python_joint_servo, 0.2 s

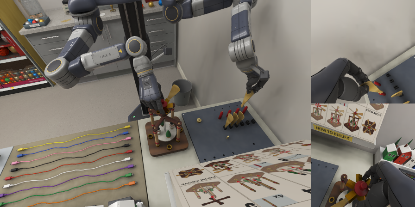R joints 15 79 -81 100 44 -87 97, 501 42 246, 3 29 -96, 98 -19 -2, 33, tips 15 13 125, 15 80 125, 6 43 74, -10 41 66, -21 39 60. L joints 57 100 -106 85 69 -93 119, 495 437 212, 0 -2 -100, 1 -100 2, 0, tips 15 -40 124, 24 -53 126, 7 -54 125, -10 -43 56, -22 -42 51. Torso joints 618. Base. Camera 883 -16 708, -65 5 -76, 19 98 -9
right.servo_j([0.268, 1.376, -1.408, 1.737, 0.762, -1.519, 1.689])
right.gripper.move(0.033)
right.move_thumb(0.015, 0.013, 0.125)
right.move_index(0.015, 0.080, 0.125)
right.move_middle(0.006, 0.043, 0.074)
right.move_ring(-0.010, 0.041, 0.066)
right.move_little(-0.021, 0.039, 0.060)
left.servo_j([0.992, 1.741, -1.843, 1.481, 1.212, -1.617, 2.086])
left.gripper.move(0.000)
left.move_thumb(0.015, -0.040, 0.124)
left.move_index(0.024, -0.053, 0.126)
left.move_middle(0.007, -0.054, 0.125)
left.move_ring(-0.010, -0.043, 0.056)
left.move_little(-0.022, -0.042, 0.051)
torso.move(0.618)
base.move(0.000, 0.000, 0.000)

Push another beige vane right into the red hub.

right.servo_j([0.318, 1.371, -1.400, 1.739, 0.814, -1.421, 1.518])
right.move_little(-0.021, 0.039, 0.059)
left.servo_j([1.024, 1.742, -1.772, 1.464, 1.308, -1.652, 2.060])
left.move_thumb(0.016, -0.053, 0.119)
left.move_index(0.022, -0.045, 0.123)
left.move_middle(0.006, -0.048, 0.123)
left.move_ring(-0.011, -0.044, 0.055)
left.move_little(-0.021, -0.042, 0.051)
